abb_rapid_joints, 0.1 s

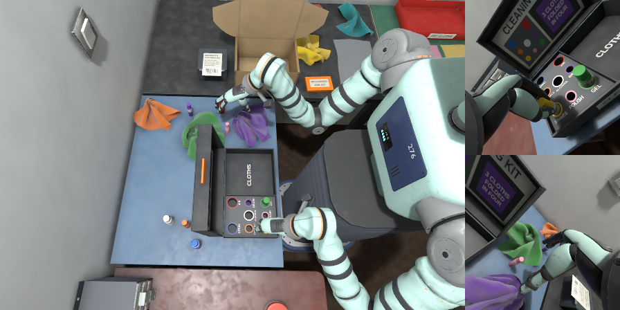R joints 28 -6 11 124 44 -136 43, 468 -222 152, 0 0 -100, 100 0 0, 81, tips 13 -10 103, 18 89 104, 3 90 105. L joints 16 32 -36 136 45 -119 91, 366 149 71, 0 0 -100, -100 0 0, 11, tips 14 -26 104, 18 -50 106, 4 -50 105. Torso joints 267. Base. Camera 488 243 870, -2 -39 -92, -100 1 2
T_ROB_R: MoveAbsJ [27.8,-5.8,11.5,124.3,44.4,-135.7,43.4], vmax, fine, tool0;
T_ROB_R: g_MoveTo 80.6;
T_ROB_R: Set_thumb [12.6,-10.3,103.3];
T_ROB_R: Set_index [17.8,89.0,104.3];
T_ROB_R: Set_middle [3.4,89.6,105.3];
T_ROB_L: MoveAbsJ [16.0,32.5,-35.9,136.1,45.2,-119.5,91.3], vmax, fine, tool0;
T_ROB_L: g_MoveTo 11.3;
T_ROB_L: Set_thumb [13.7,-25.9,104.4];
T_ROB_L: Set_index [18.3,-49.9,105.8];
T_ROB_L: Set_middle [3.6,-49.7,105.0];
Set_torso [267.2];
Set_base [0.0,0.0,0.0];

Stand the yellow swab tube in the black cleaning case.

T_ROB_L: MoveAbsJ [15.9,32.5,-36.1,135.8,45.0,-119.0,91.2], vmax, fine, tool0;
T_ROB_L: g_MoveTo 0.0;
T_ROB_L: Set_thumb [15.9,-42.0,99.3];
T_ROB_L: Set_index [17.1,-38.0,101.5];
T_ROB_L: Set_middle [4.1,-44.9,102.9];
Set_base [0.1,0.0,0.0];
